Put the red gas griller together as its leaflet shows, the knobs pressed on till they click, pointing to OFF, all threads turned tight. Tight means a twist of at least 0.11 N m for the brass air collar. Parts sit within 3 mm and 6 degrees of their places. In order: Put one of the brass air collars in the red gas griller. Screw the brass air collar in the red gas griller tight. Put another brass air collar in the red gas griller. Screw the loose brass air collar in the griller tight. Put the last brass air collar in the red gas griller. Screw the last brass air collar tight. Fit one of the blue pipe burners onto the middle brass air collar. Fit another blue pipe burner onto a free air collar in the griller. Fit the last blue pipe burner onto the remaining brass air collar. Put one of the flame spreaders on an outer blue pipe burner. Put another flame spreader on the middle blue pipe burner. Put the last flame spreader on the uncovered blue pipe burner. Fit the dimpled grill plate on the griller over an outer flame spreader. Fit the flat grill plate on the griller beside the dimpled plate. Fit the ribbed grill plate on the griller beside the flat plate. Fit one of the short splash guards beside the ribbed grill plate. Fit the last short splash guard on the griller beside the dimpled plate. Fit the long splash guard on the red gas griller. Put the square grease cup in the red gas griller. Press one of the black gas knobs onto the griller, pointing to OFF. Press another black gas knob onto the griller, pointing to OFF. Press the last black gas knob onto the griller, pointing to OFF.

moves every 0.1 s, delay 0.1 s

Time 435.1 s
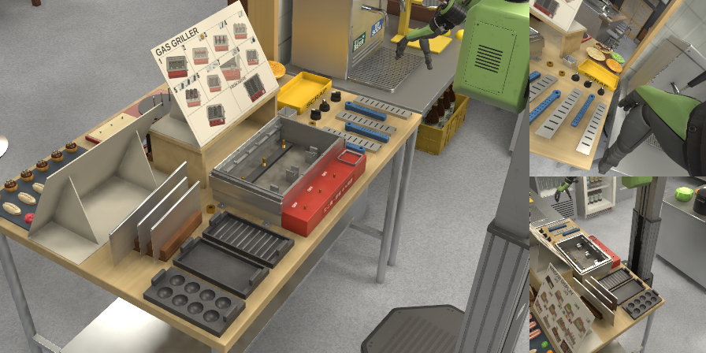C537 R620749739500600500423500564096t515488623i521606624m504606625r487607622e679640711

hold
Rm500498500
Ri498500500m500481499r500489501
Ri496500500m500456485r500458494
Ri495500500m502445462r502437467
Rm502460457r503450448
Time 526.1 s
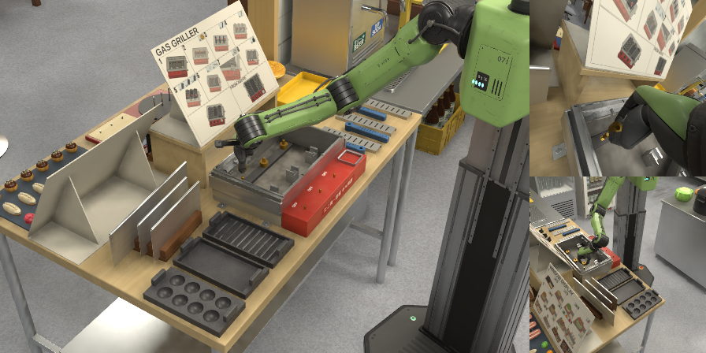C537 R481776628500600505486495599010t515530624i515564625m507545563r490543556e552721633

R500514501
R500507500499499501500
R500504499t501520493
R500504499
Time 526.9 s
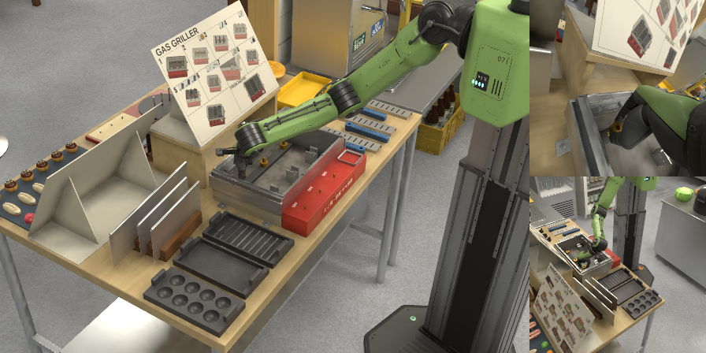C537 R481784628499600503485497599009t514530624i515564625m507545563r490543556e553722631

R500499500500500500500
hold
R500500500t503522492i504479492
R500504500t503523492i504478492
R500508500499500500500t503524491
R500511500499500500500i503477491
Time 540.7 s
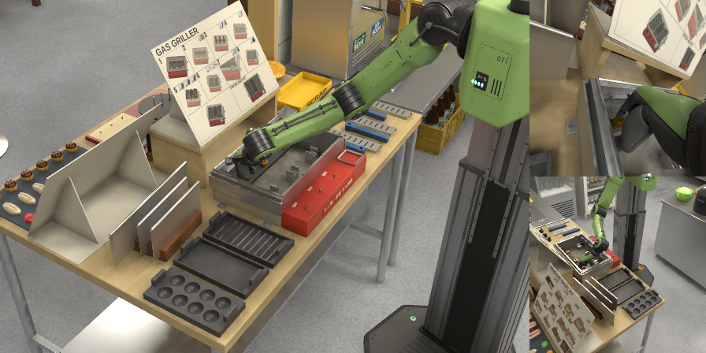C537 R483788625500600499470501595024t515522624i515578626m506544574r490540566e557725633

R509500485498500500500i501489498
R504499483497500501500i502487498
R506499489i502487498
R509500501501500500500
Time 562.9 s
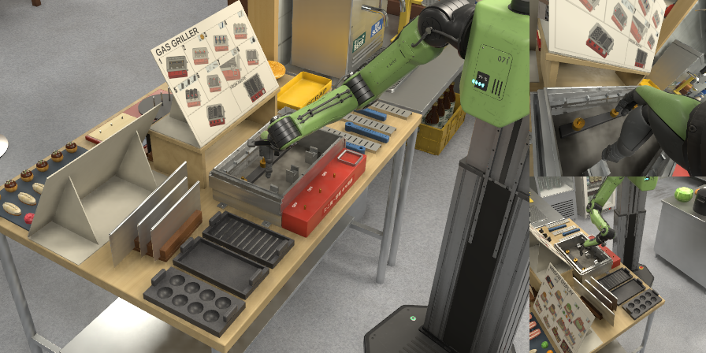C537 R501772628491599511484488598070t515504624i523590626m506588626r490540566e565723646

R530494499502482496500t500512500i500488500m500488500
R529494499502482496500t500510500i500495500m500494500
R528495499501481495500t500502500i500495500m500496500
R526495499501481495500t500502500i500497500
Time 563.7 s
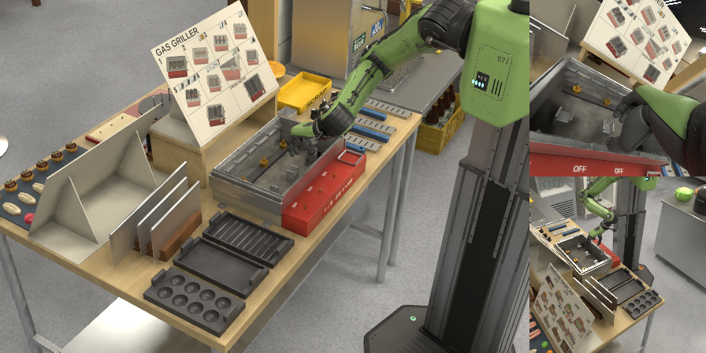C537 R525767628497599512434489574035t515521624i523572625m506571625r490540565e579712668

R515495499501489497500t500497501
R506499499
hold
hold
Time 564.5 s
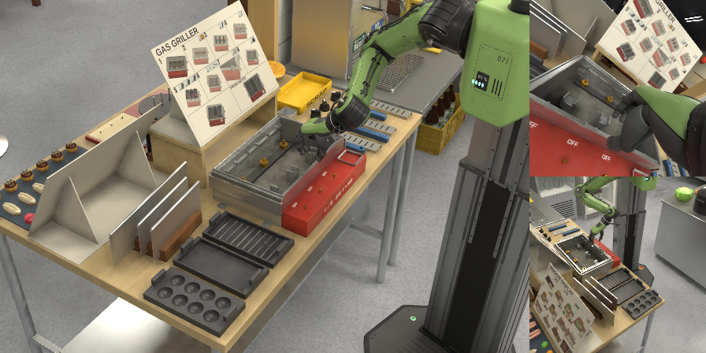C537 R531764628499599513422491562036t515521624i524572625m506573625r490540566e580705673

R500474500e498477500
R500472500e498475500
R500474500e499476500
R500476501500500499500e500477500
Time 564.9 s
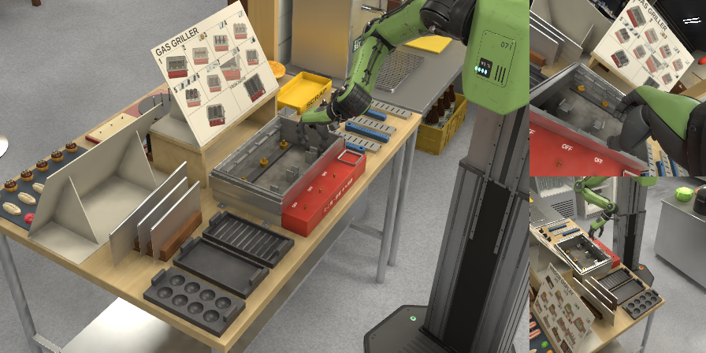C537 R531754628499599514422490562036t515521624i524572625m506573625r490540566e579696673

R500479501e501478500
R500485500e502481499
R500493500
hold
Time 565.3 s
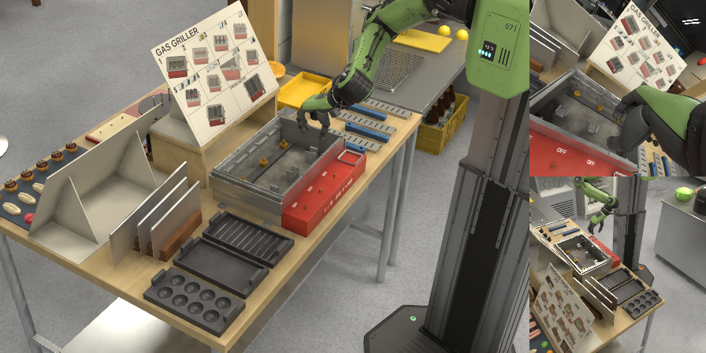C537 R531746628499599514422491562036t515521624i524572625m506573625r490540566e580687673

hold
hold
hold
B500500504
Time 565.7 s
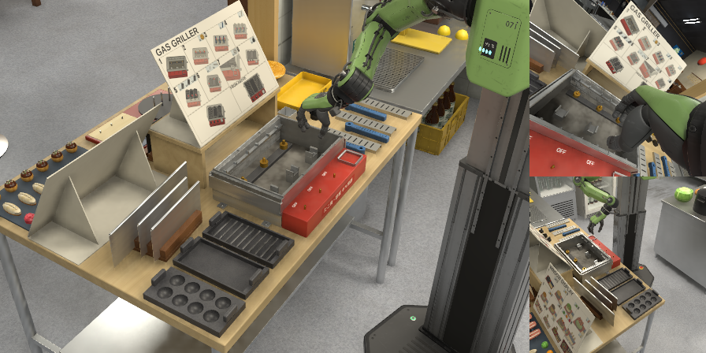C537 R531745628499599514422491562036t515521624i524572625m506573625r490540566e580686673

B500500515
B500500532
R499500499 B500500548
R499500498 B500500560
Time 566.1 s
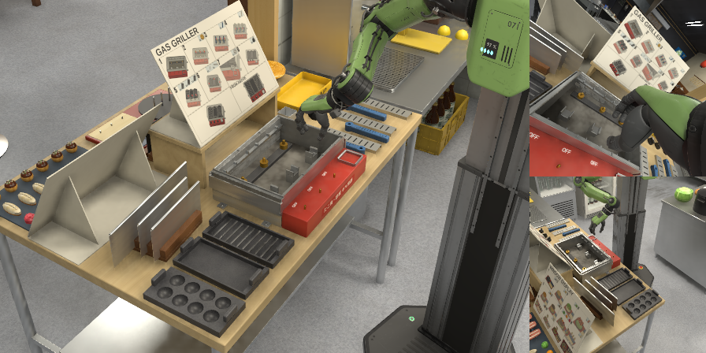C537 R530745623499599513420491559036t515521624i524572625m506573625r490540566e576686670

B500500567
R500499498 B500500571
B500500569
B500500564
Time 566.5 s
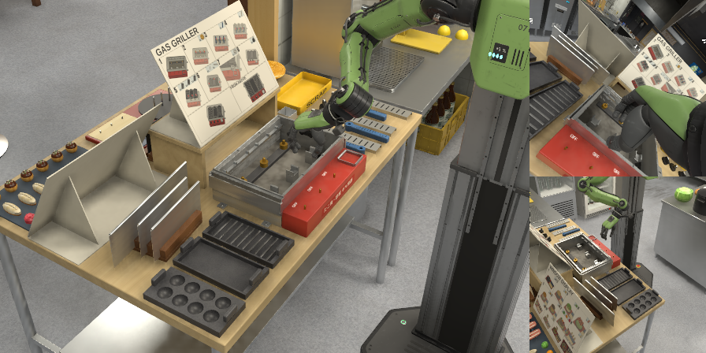C537 R525745601496599513410491543036t515521624i524572625m506573625r490540566e562687656

B500500554
R500500501 B500500540
B500500523
R501500502 B499500509
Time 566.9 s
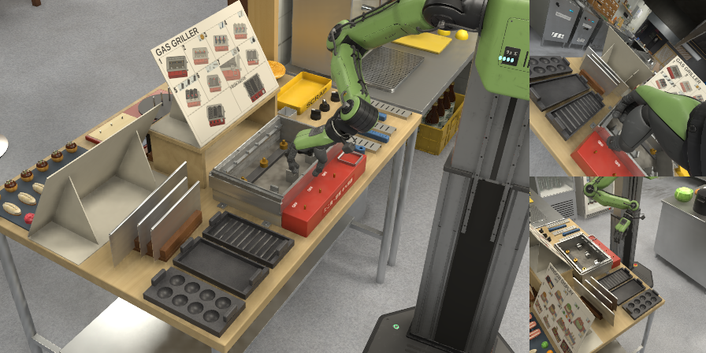C537 R524745581494599513404491528036t515521624i524572625m506573625r490540566e552687642

R501500502 B493500501
B483500498
B472500499
B462500499
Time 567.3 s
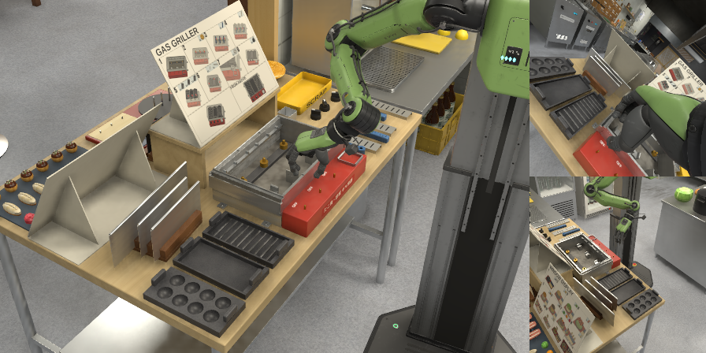C537 R525745582494599513404491526036t515521624i524572625m506573625r490540566e552686643

B453500500
B446500500
B440500500
B436500500
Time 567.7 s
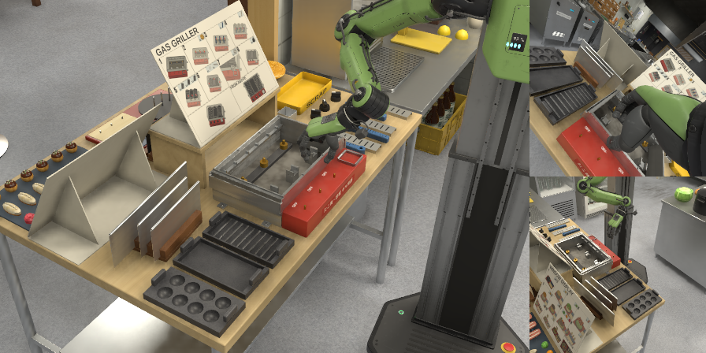C537 R533745599494599512404491526036t515521624i524572625m506573625r490540566e560686660

B432500500
B430500500
B430500500
B431500500
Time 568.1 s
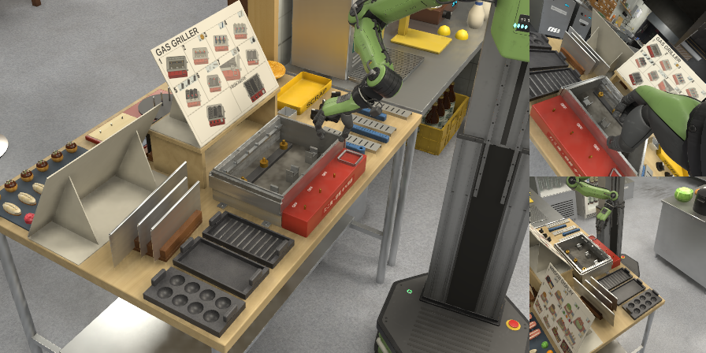C537 R545745625494599512404491526036t515521624i524572625m506573625r490540566e572686686

B434500500
B439500500
B446500500
B454500500
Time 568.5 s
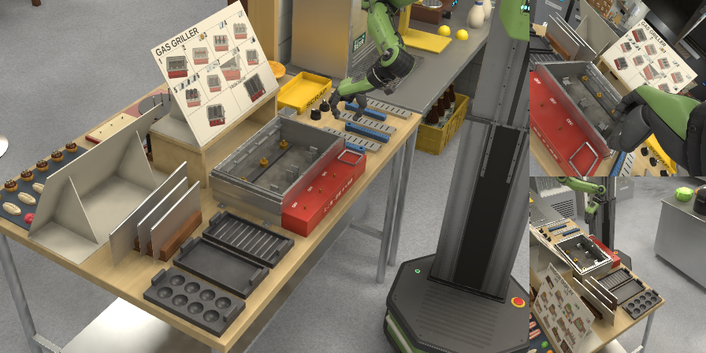C537 R557745651494599512404491526036t515521624i524572625m506573625r490540566e583686711

B462500500
B471500500
B481500500
hold
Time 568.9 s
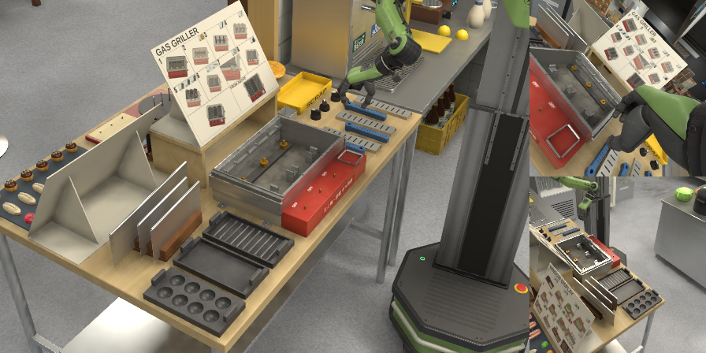C537 R564745666494599512404491526036t515521624i524572625m506573625r490540566e591686726

hold
hold
hold
hold
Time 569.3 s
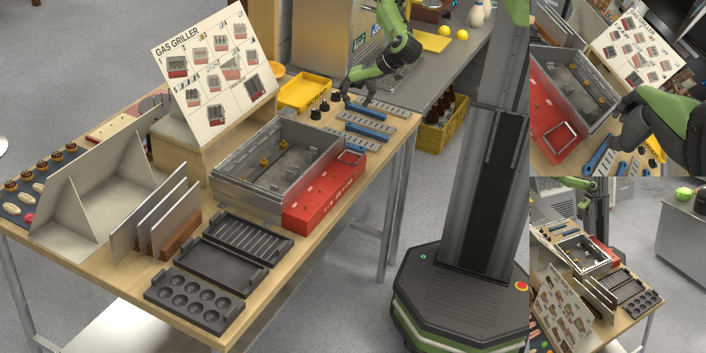C537 R565745667494599512404491526036t515521624i524572625m506573625r490540566e591686728

hold
R500507504502493498500
R499514507505485496500
R498516509506482495500
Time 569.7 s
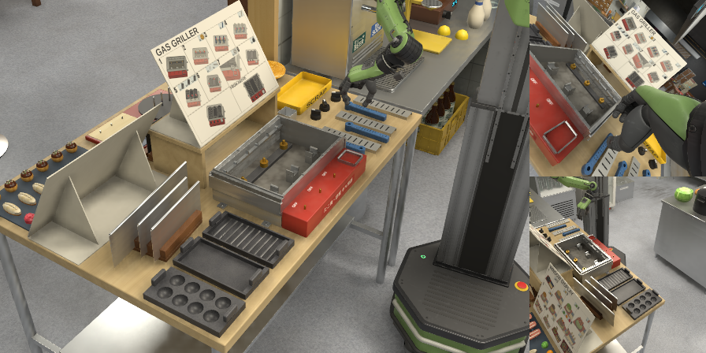C537 R565746668495599513403492523036t515521624i524572625m506573625r490540566e591685729

R499514509506482496500
R500512509506482496500
R500511509507483496500
R499511509507483496500
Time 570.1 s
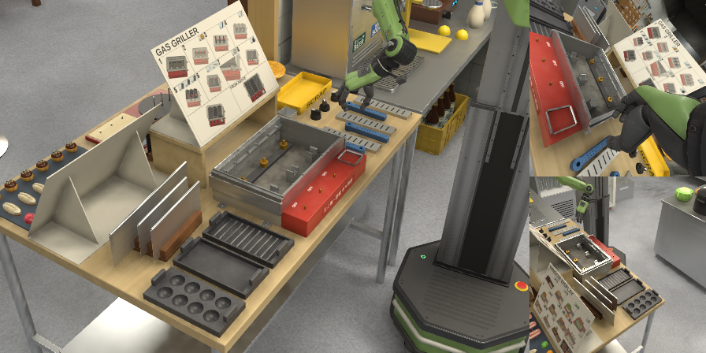C537 R564752672496598521400497496036t515521624i524572625m506573625r490540566e588678732

R499511508507482496500
R499510508507482496500
R500510509506482496500
R500511510506482495500
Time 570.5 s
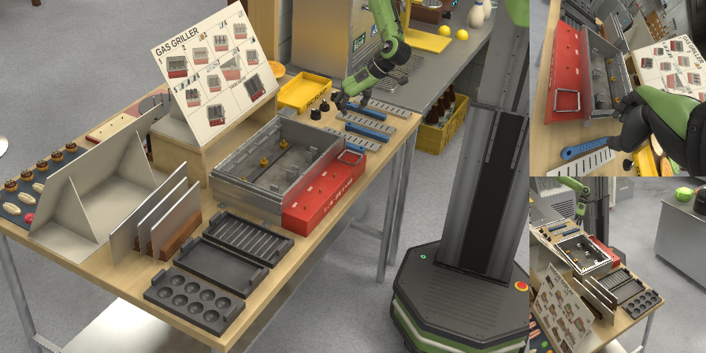C537 R564757676496595530405505470036t515521624i524572625m506573625r490540566e585672733

R500512510505482495500
R499512510504483494500
R499513510503483494500
R499515511501483492500
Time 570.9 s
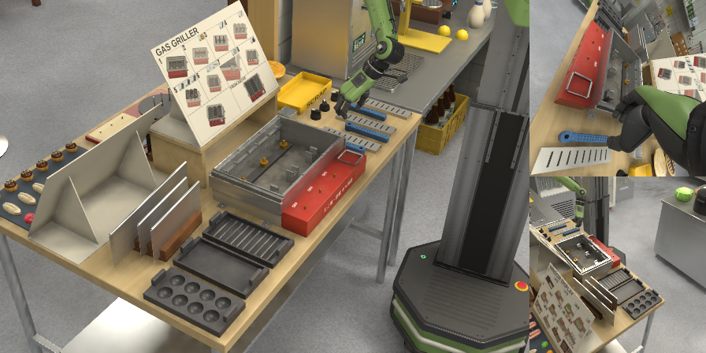C537 R563761681494593536416515447036t515521624i524572625m506573625r490540566e581664733

R499517511499483491500
R498518510497485490500
R498519509494487490500
R498522508492488492500
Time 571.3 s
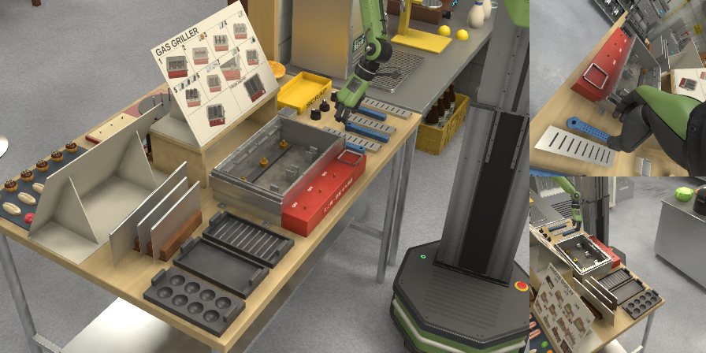C537 R563769685497594534434524429036t515521624i524572625m506573625r490540566e577659732

R499526508490490496500
R501530506490493500500
R502531504492496503500
R502522501496498503500
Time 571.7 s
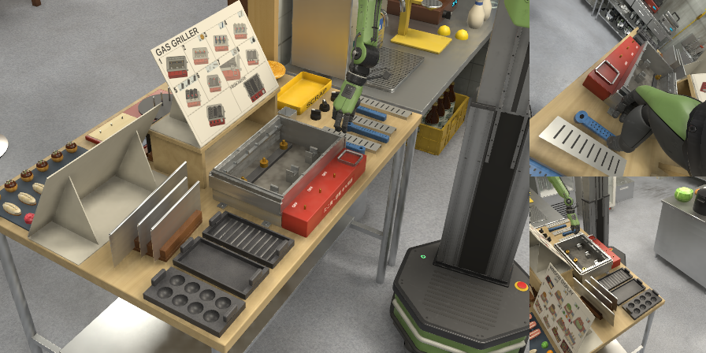C537 R562778688500597524446520418036t515521624i524572625m506573625r490540566e587667737

hold
hold
R499500499500500500500
hold
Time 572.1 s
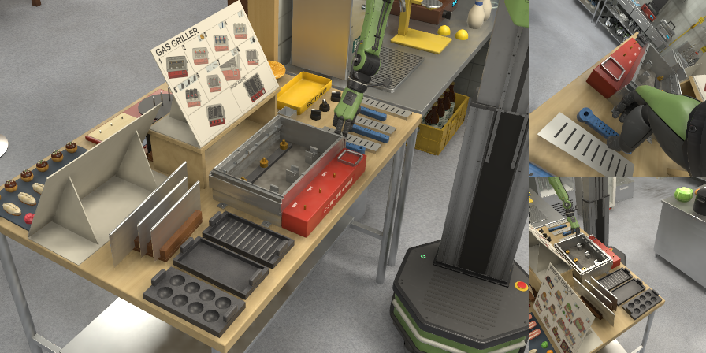C537 R563785688496598519448514416036t515521624i524572625m506573625r490540566e594675739

R500502500t500504500i500496500m500496500
R500512499498501502500i499498500m500499500r500500499
R499523498496502503500t500511498i499495499m500495499r500500498
R499525498496502503500t500503500i500498500m500499500r500500499
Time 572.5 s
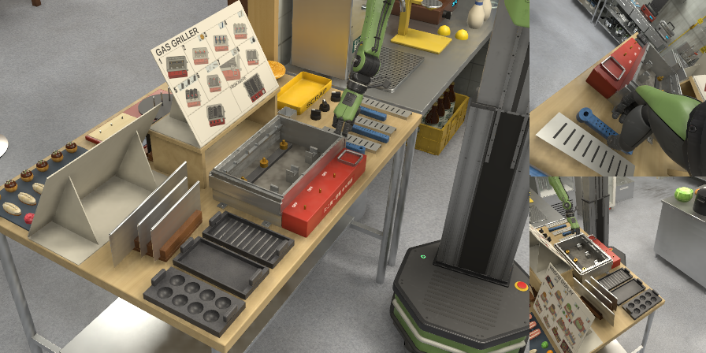C537 R562786688495598518448513416032t515523624i524570625m506571625r490540566e596677739

R500521499498501503500t501509498i500495499m500495499r500500499
R499514498t500499500i500500501m500499500r500500501
R498508496t500497501i500498501m500497501
R499503498500500501500i500502500m500490501
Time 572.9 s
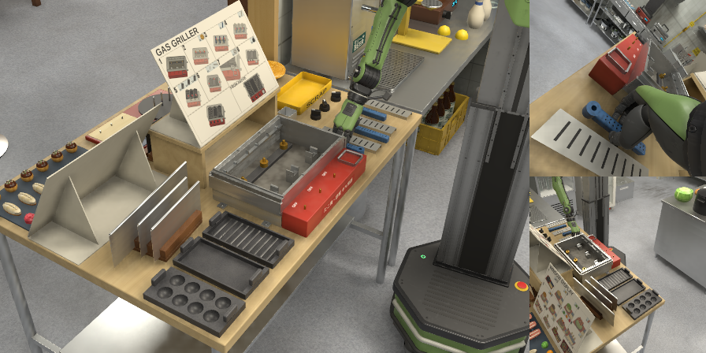C537 R562796687492599514446507416021t516531623i524566625m506567624r490540565e604688736

Rt500503500i500498499m500499500
R501501502t501516496i499492498m500496497r500500498
Rt502523493i499488497m500494495r500500497
Rt502521493i499489497m500491496r500500497
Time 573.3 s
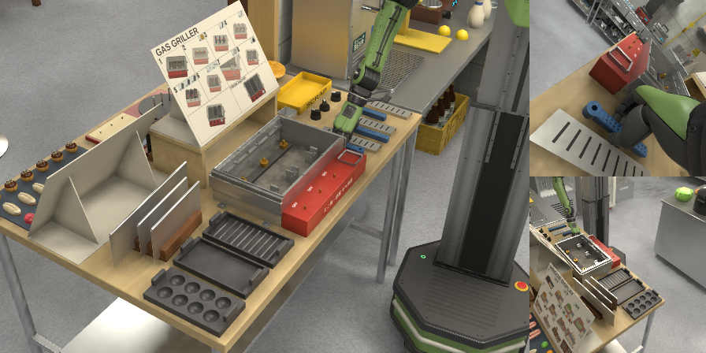C537 R562797687491599514446507416022t515528624i524566625m506563625r490540566e605689736

Rr500500497
Rr500500497
Rr500500497
R500497499500500500500r500500497
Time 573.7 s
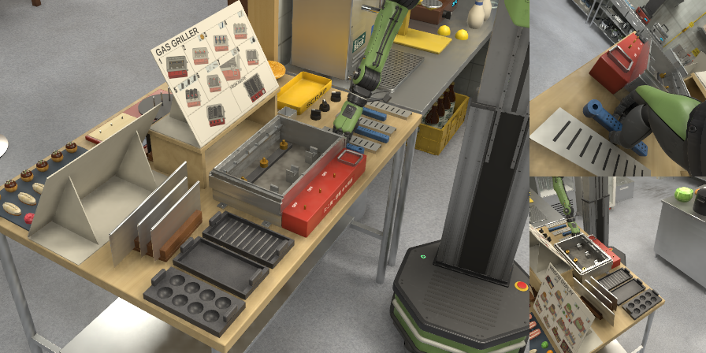C537 R562797687491599514445507416017t516531624i524564625m507563624r490540561e605689736

R500484499501500498500
R500469497502501496500r500501498
R502460493504505495500
R504459488506509496500
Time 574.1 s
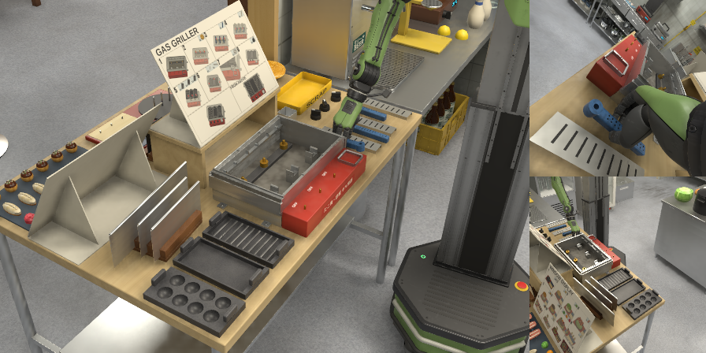C537 R562793687493599515445509417017t516532624i524564625m507563624r490540558e600682738

R506465485507512499500m499491496r500501499
R507473485506514502500
R508479486504517503500
R507482487501518503500r500501499
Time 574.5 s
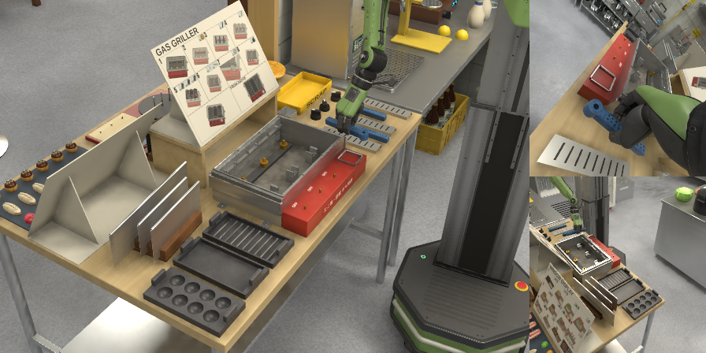C537 R564776681499597524433517428017t515532624i524564625m506563624r490542557e588670737

R506484488499519503500
R505485487497519502500
R506485487496519502500
R506484487496518502500
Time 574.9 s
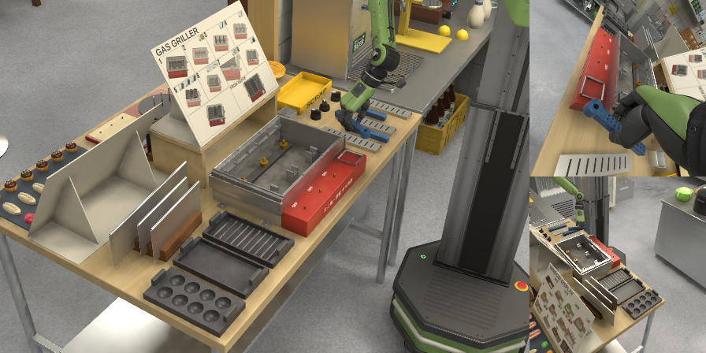C537 R567769676502597523415514449017t515532624i524564625m506563624r490543556e589673736

R507481487496518503500
R507479488496517503500
R505485492497511502500
hold
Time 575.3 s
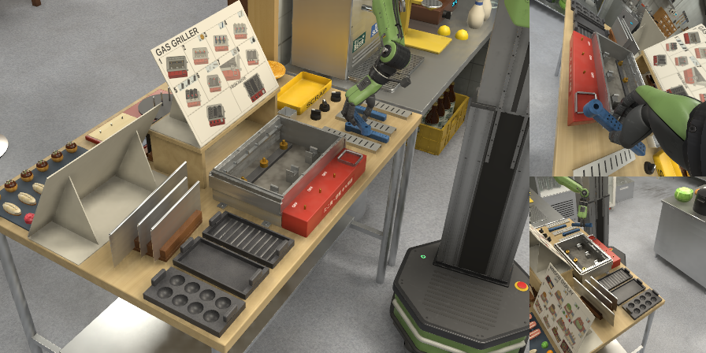C537 R569762671504599516404508473017t515532624i524564625m506563624r490543556e590676735

hold
hold
hold
hold
